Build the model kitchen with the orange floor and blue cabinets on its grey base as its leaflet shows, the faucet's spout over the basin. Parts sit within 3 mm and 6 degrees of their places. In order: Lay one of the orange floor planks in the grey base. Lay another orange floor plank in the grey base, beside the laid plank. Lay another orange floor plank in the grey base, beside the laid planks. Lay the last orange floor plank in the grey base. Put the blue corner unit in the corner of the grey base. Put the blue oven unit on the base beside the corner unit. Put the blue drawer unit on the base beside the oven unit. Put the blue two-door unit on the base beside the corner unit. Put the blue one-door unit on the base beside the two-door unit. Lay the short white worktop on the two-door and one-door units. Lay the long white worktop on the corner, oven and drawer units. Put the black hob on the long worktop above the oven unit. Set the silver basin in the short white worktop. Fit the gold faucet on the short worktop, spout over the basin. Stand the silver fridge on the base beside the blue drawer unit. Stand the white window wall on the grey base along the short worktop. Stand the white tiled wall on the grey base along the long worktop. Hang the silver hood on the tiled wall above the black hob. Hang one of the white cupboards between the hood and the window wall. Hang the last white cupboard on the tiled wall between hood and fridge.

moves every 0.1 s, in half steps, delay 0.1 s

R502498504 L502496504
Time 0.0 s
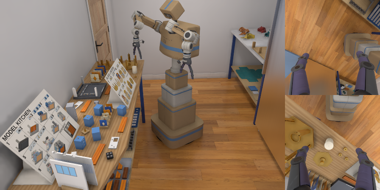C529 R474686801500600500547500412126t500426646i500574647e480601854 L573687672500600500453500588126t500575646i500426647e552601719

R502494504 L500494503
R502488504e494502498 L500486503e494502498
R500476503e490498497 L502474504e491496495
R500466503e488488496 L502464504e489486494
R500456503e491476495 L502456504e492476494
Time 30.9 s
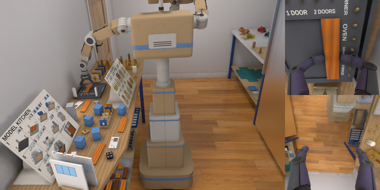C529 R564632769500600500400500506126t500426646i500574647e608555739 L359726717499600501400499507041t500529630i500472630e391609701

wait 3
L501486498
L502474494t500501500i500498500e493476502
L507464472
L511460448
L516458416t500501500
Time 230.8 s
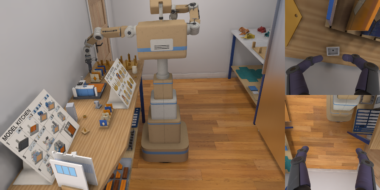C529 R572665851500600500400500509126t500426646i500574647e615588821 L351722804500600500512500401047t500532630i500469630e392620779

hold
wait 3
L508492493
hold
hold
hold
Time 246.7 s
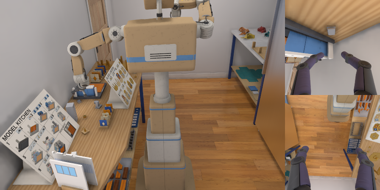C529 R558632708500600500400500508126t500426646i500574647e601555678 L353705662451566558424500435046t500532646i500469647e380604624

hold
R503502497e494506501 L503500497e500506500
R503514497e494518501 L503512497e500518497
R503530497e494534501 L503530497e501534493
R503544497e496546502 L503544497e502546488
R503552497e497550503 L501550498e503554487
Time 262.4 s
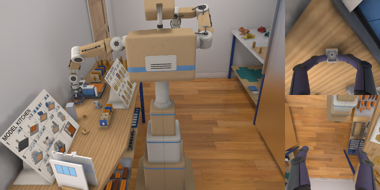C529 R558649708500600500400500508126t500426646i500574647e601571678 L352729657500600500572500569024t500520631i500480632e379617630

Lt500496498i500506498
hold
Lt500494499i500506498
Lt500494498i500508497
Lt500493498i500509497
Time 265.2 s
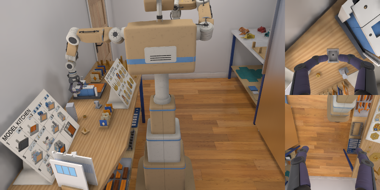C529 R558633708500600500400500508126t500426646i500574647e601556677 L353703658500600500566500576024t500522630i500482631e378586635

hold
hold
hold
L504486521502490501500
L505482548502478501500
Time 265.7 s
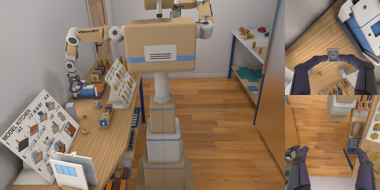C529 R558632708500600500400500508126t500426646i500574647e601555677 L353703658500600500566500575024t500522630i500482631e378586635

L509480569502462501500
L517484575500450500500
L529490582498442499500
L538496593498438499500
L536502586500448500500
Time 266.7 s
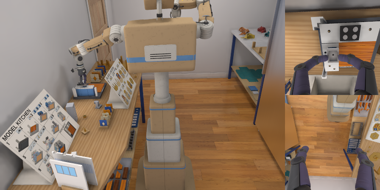C529 R558632708500600500400500508126t500426646i500574647e601555677 L360702691500600499508501600024t500522630i500482631e388611650

hold
hold
hold
hold
hold
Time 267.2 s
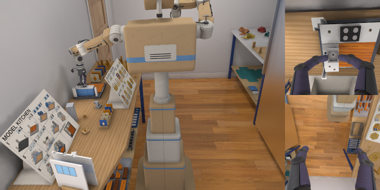C529 R558632708500600500400500508126t500426646i500574647e601555677 L360702691500600500508500600024t500522630i500482631e387611650

hold
hold
hold
L507496495
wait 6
L505502494
L508508493497498500500
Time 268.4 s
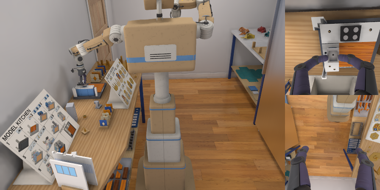C529 R558632708500600500400500508126t500426646i500574647e601555677 L360702690500600500508500600024t500522630i500482631e387611649

L508512493
L505508497
L504508495
L504506495
L504504495
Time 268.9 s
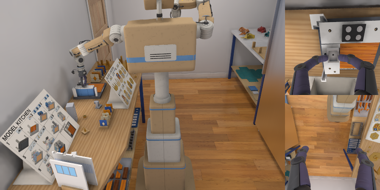C529 R558632708500600500400500508126t500426646i500574647e601555677 L361706690500600499507501600024t500522630i500482631e389613651

L504498495502502501500
L504496495
hold
hold
Lt500496499i500506497
Lt500499500i500501500
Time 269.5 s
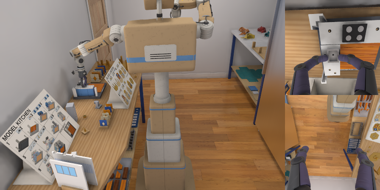C529 R558632708500600500400500508126t500426646i500574647e601555677 L361707690499600499508501600024t500522630i500482631e389613651

Lt500502500i500498500
Lt500505500i500495500
hold
Lt500501500i500495500
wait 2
L504484495
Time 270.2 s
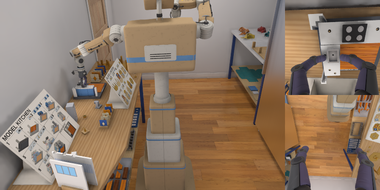C529 R558632708500600500400500508126t500426646i500574647e601555677 L361707690499600499508501600033t500526630i500476631e389613651

L504466495i500500499
L504462495
hold
L505490494
hold
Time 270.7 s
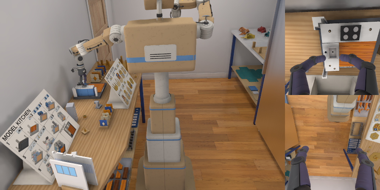C529 R558632708500600500400500508126t500426646i500574647e601555677 L361702690499600499508501600033t500525630i500476630e387611649

L504496495
Lt500501502i500498502
Lt500511510i500488511
Lt500525516i500470517
Lt500541513i500462514
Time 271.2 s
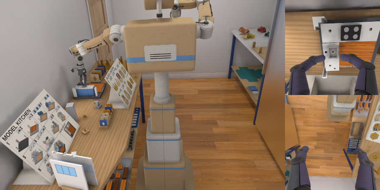C529 R558632708500600500400500508126t500426646i500574647e601555677 L361702690499600499508501600039t500528634i500472634e387611649

Lt500538505i500468506
Li500478499
hold
hold
hold
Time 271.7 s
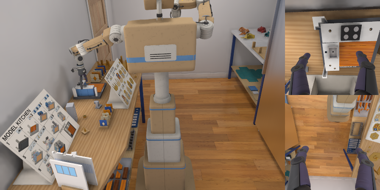C529 R558632708500600500400500508126t500426646i500574647e601555677 L361702690499600499508501600126t500574646i500428647e387611649

L505466491500486500500t500488500i500512500
L505438484500472500500t500487500
L506418464500454500500t500488500i500511500e466440450
L511414442501442498500t500493500i500511500e459398433
L514426429503436500500t500494500i500511500e464348443
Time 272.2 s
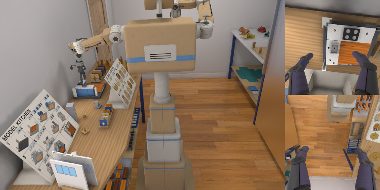C529 R558632708500600500400500508126t500426646i500574647e601555677 L361692688499600499490500599107t500562646i500439647e383604642

Re493502502 L521452422501440498500t500495500i500511500e490338477
L525470415498438496500t500494500i500511500e507362488
L525494405499430494500t500493500i500511500
L518508404503420497500t500492500i500511500
L515524404501416498500t500492500i500512500
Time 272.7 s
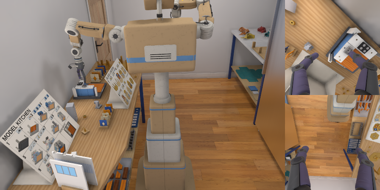C529 R558632708500600500400500508126t500426646i500574647e601555677 L365682668499600499437500578081t500552646i500455647e380570633

L516528407501416498500t500492500i500512500
L516528413501416498500t500492500i500512500
L516528416500416500500t500493500i500512500
L518526417500416500500t500489500i500511500
L518524417500416500500t500488500i500506500
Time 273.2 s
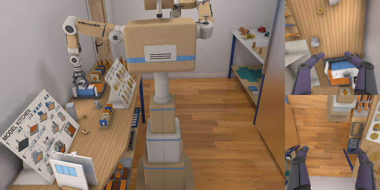C529 R558632707500600500400500508126t500426646i500574647e601555677 L369690645500600500401500514051t500540646i500472647e380567627

L517522419500418500500t500487500i500504500
L514520419500418500500t500491500
L516520416500416500500t500497499i500507498
L515520417500418500500t500496500i500501500
L516520416502418501500t500495499i500505499
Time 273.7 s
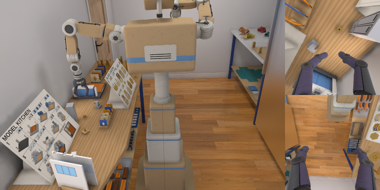C529 R558632708500600500400500508126t500426646i500574647e601555677 L372696627500600500414500448029t500524647i500479647e379570623

L518520414502416501500t500497500i500498501
L518520414500418500500t500499500i500498500
L517520411500418500500e494562511
L517520409500420500500e497578520
L519522403500418500500
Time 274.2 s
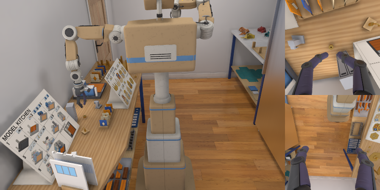C529 R558632707500600500400500508126t500426646i500574647e601555678 L377702603500600500479500402024t500521646i500481646e378580624

L522524397500416500500
L521526394502416501500e515594456
L523528385500422503500e523588434
L523528382500428503500
L521526407500446503500
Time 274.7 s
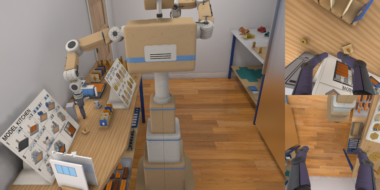C529 R558632708500600500400500508126t500426646i500574647e601555677 L382709576501600500551499414024t500521646i500480646e380605617

L515520433500464503500
L506512467500482503500
hold
hold
L503498500
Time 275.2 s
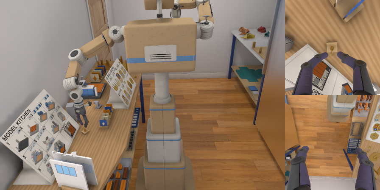C529 R558632707500600500400500508126t500426646i500574647e601555678 L385714561500600500573500432024t500521646i500480646e386614605

hold
hold
hold
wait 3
L499500502
hold
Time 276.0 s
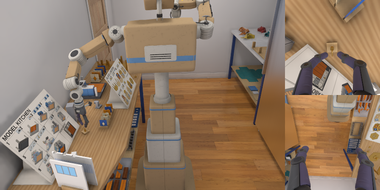C529 R558632708500600500400500508126t500426646i500574647e601555678 L385714561499600500573500432024t500521646i500480646e386614605

L500500500
hold
hold
hold
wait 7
L503524497
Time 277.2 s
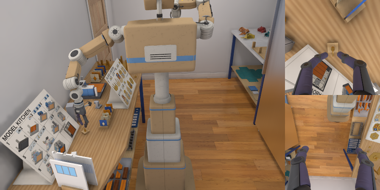C529 R558632708500600500400500508126t500426646i500574647e601555678 L384715562499600500573500432024t500521646i500480646e386614605

L503548497501498498500
L503552497
L503534497500500500500
L501518498
hold
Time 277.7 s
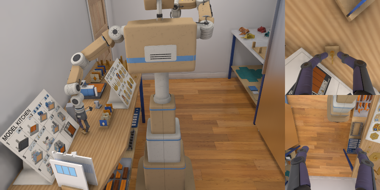C529 R558632707500600500400500508126t500426646i500574647e601555678 L385724561501600500573500432024t500521646i500480646e389619602

L501498498
Lt500495500i500504500
hold
Lt500495500i500504500
Lt500495500i500505500
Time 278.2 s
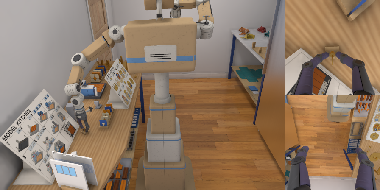C529 R558632707500600500400500508126t500426646i500574647e601555678 L384725561500600500573500432017t500517646i500483646e390620602

Lt500495500
Lt500495500i500505500
Lt500497499i500504499
Lt500492496i500513494
Lt500487493i500521490
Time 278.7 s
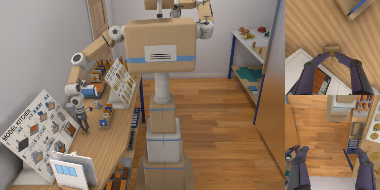C529 R558632708500600500400500508126t500426646i500574647e601555678 L384725561500600500573500432010t500513647i500486647e390620602

Lt500486493i500522489
Lt500485493
Li500522490
Lt500490496i500515494
Lt500494498i500510497
Li500510496
hold
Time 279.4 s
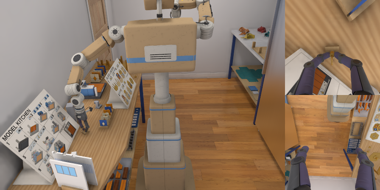C529 R558632708500600500400500508126t500426646i500574647e601555678 L384725561500600500573500432009t500512646i500487646e390620602

hold
L501484498
L502470504500502500500
L497468526500510500500
L490472557500520500500
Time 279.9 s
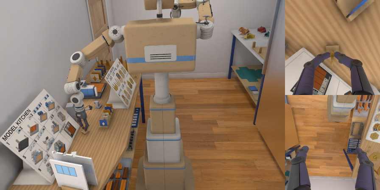C529 R558632707500600500400500508126t500426646i500574647e601555678 L384721562500600500573500431009t500512646i500487646e388618603

L483474589500536500500t500492497i500511496e467456576
L479476609500550500500t500491496i500513494
L476476622500564500500t500490496i500514494
L479476622500570497500t500489495i500517493
L478474623500576497500t500487494i500519492
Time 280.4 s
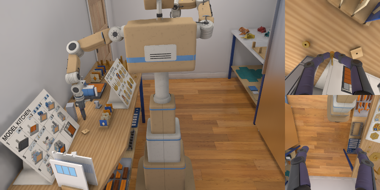C529 R558632708500600500400500508126t500426646i500574647e601555678 L379716588499600500539500408008t500512646i500487646e380605620

L479476619500578500500t500486493i500521490
L478478616500580500500t500485493
L479480612498580499500
L481480613498582499500i500522490
L482480611500582500500
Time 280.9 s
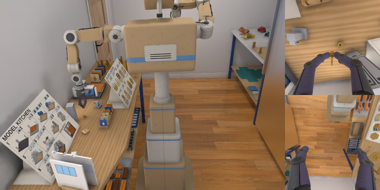C529 R558632708500600500400500508126t500426646i500574647e601555678 L373711619500600500469500405008t500511645i500487646e378586627

L481478610500580500500
L482476609500578500500
L479472612500578500500
L478472616500578500500
L478472621499576502500
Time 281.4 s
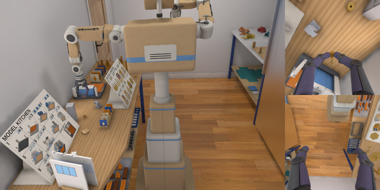C529 R558632708500600500400500508126t500426646i500574647e601555678 L367705649500600500414500449008t500511645i500487646e378582629

L478474621500570503500
L479474619500562503500
L480478607500552500500
L488486582500536500500
L496494553499522502500
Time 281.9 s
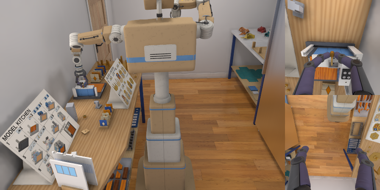C529 R558632708500600500400500508126t500426646i500574647e601555678 L361700678500600501400500499008t500511645i500487646e379595638

L499498527t500488495i500519492
L501498506499504502500t500493497i500512495
Lt500494498i500510496
hold
hold
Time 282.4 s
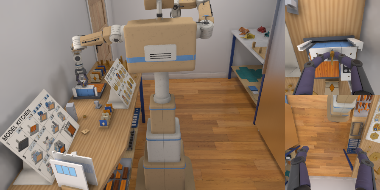C529 R558632708500600500400500508126t500426646i500574647e601555677 L360699685500600500400500509009t500512646i500487646e382601644

L503496497
hold
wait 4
L505494494
hold
hold
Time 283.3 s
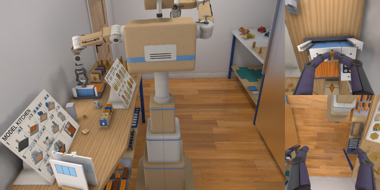C529 R558632708500600500400500508126t500426646i500574647e601555677 L360699685500600500400500509009t500512646i500487646e382601644

hold
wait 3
L502504494506496499500
L501512496508492499500
L501514496507492501500t500492497i500511496
L503510497503496500500t500493497i500510496
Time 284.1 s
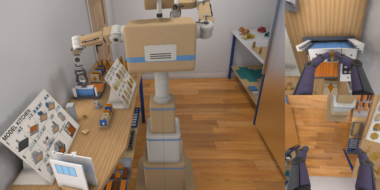C529 R558632708500600500400500508126t500426646i500574647e601555677 L360701685500600503400500506009t500512646i500487646e382600642

L505508497
L504508498
L503504497502502501500
L501498498
hold
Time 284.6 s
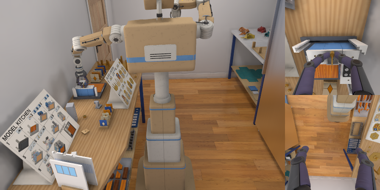C529 R558632708500600500400500508126t500426646i500574647e601555678 L360704685500600504400500505009t500512646i500487646e382602643

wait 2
Lt500497499i500505498
Lt500499500i500501500
Lt500502500i500498500
Lt500504500i500496500
Lt500504500i500496500
